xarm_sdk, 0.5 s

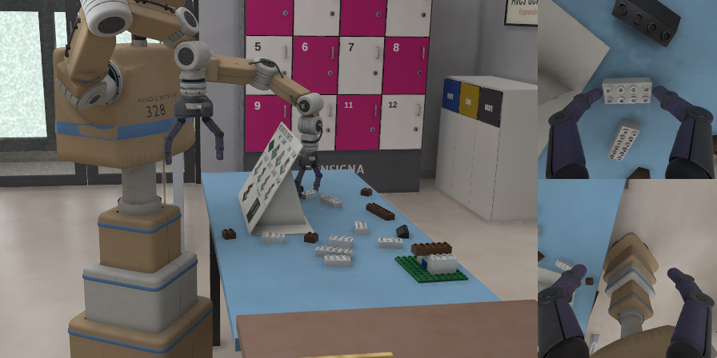R 309 -240 296, 0 0 -100, -69 -73 0, 110, tips 0 -63 146, 0 63 146. L 350 532 23, 0 -1 -100, 36 93 -1, 69, tips 0 43 146, 0 -42 147. Base. Camera 1018 -1601 629, -35 91 -24, 93 36 1
right.set_servo_cartesian([309.4, -240.1, 295.6, -180.0, 0.0, -43.4])
right.set_gripper_position(740)
right.move_thumb(0.0, -63.4, 145.6)
right.move_index(0.0, 63.0, 146.2)
left.set_servo_cartesian([349.9, 531.8, 22.9, -179.4, 0.2, 159.1])
left.set_gripper_position(462)
left.move_thumb(0.0, 42.8, 145.6)
left.move_index(0.0, -42.3, 146.5)
base.move(0.0, 0.0, 0.0)

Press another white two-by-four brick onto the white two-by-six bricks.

right.set_servo_cartesian([309.3, -240.1, 295.6, -180.0, 0.0, -43.4])
right.set_gripper_position(738)
right.move_thumb(0.0, -63.3, 145.6)
right.move_index(0.0, 62.7, 146.2)
left.set_servo_cartesian([349.7, 531.9, 24.1, -179.5, 0.2, 159.0])
left.set_gripper_position(284)
left.move_thumb(0.0, 2.5, 133.9)
left.move_index(0.0, 12.6, 124.6)
